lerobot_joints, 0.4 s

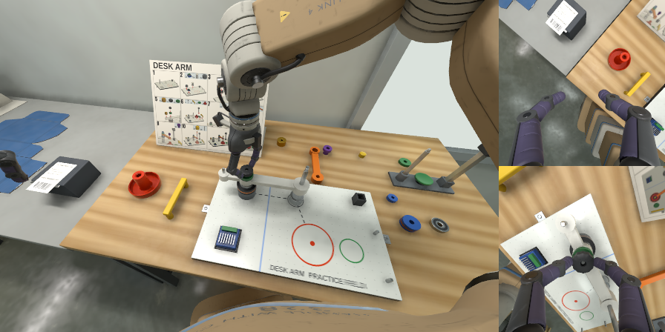R joints 128 -4 -127 87 -52 37 -126, 410 -76 950, 0 0 -100, 62 -78 0, 29, tips 0 -21 145, 0 25 146. L joints 157 47 -125 125 -81 25 -92, 360 356 1077, 28 10 -95, 35 -94 0, 52, tips 0 34 146, 0 -34 146. Torso joints 455. Base. Head -13 49. Camera 101 -15 1322, 64 -15 -75, -22 -98 0
{"right_j1.pos": 127.7, "right_j2.pos": -4.1, "right_j3.pos": -127.1, "right_j4.pos": 87.2, "right_j5.pos": -51.7, "right_j6.pos": 37.1, "right_j7.pos": -126.3, "right_grip.pos": 23, "right_thumb_x.pos": 0.0, "right_thumb_y.pos": -21.5, "right_thumb_z.pos": 145.2, "right_index_x.pos": 0.0, "right_index_y.pos": 24.6, "right_index_z.pos": 145.9, "left_j1.pos": 157.2, "left_j2.pos": 47.2, "left_j3.pos": -125.2, "left_j4.pos": 124.8, "left_j5.pos": -80.8, "left_j6.pos": 25.3, "left_j7.pos": -92.0, "left_grip.pos": 41, "left_thumb_x.pos": 0.0, "left_thumb_y.pos": 34.5, "left_thumb_z.pos": 146.2, "left_index_x.pos": 0.0, "left_index_y.pos": -33.8, "left_index_z.pos": 146.3, "t1.pos": 455.2, "forward.pos": 0.0, "left.pos": 0.0, "turn_left.pos": 0.0, "pan.pos": -12.7, "tilt.pos": 48.7}

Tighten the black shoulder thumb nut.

{"right_j1.pos": 121.9, "right_j2.pos": -1.9, "right_j3.pos": -117.2, "right_j4.pos": 84.1, "right_j5.pos": -65.3, "right_j6.pos": 32.1, "right_j7.pos": -76.5, "right_grip.pos": 11, "right_thumb_x.pos": 0.0, "right_thumb_y.pos": 4.9, "right_thumb_z.pos": 132.9, "right_index_x.pos": 0.0, "right_index_y.pos": -14.2, "right_index_z.pos": 126.2, "left_j1.pos": 157.3, "left_j2.pos": 47.3, "left_j3.pos": -125.2, "left_j4.pos": 125.0, "left_j5.pos": -80.9, "left_j6.pos": 25.3, "left_j7.pos": -91.9, "left_grip.pos": 41, "left_thumb_x.pos": 0.0, "left_thumb_y.pos": 35.2, "left_thumb_z.pos": 146.2, "left_index_x.pos": 0.0, "left_index_y.pos": -34.0, "left_index_z.pos": 146.3, "t1.pos": 455.2, "forward.pos": 0.0, "left.pos": 0.0, "turn_left.pos": 0.0, "pan.pos": -12.7, "tilt.pos": 48.7}
